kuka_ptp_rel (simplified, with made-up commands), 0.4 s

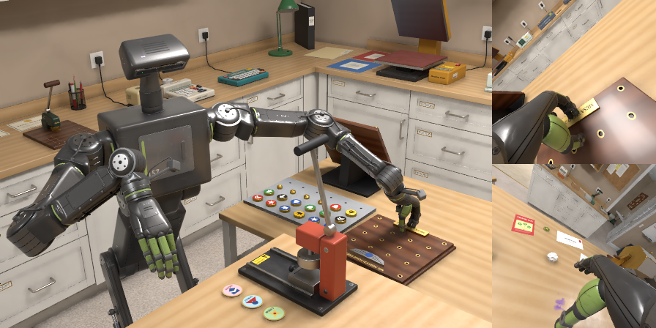R joints 71 43 -44 113 -125 104 -131, 504 -205 1114, 0 0 -100, 100 0 0, 96, tips 15 -12 123, 21 106 124, 4 106 125, -13 107 122, -28 104 102. L joints 56 75 -78 65 54 -72 104, 389 689 845, 1 -3 -100, 20 -98 3, 34, tips 15 -22 124, 23 -71 125, 6 -71 125, -10 -40 66, -22 -39 59. Torso joints 450. Base. Camera 1567 -608 1822, -79 47 -40, 52 85 -4

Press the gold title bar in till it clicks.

R: PTP_REL {A1 0.11, A2 -0.26, A3 -0.17, A4 -0.36, A5 -0.14, A6 -0.02, A7 -0.10}
L: PTP_REL {A1 -0.63, A2 -0.88, A3 -0.12, A4 -1.33, A5 0.03, A6 0.89, A7 0.00}
L: GRIP(35.3)
L: SET_index({index_x 1.0, index_y -2.0, index_z 0.8})
L: SET_middle({middle_x 1.0, middle_y -0.6, middle_z -0.1})
